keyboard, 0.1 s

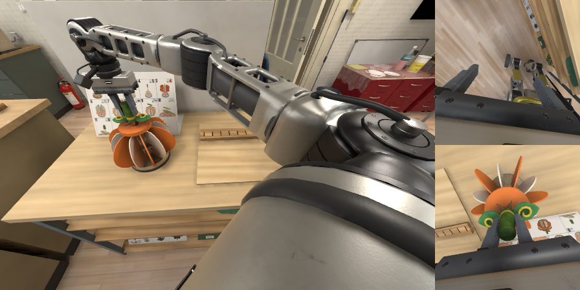R -301 268 428, 0 100 0, -100 0 -6, 29. L -345 201 -106, 0 100 0, 67 0 74, 110. Base. Head -48 45. Camera 503, 0 71 71, 100 0 0

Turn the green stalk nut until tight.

R> a1 e12 x29
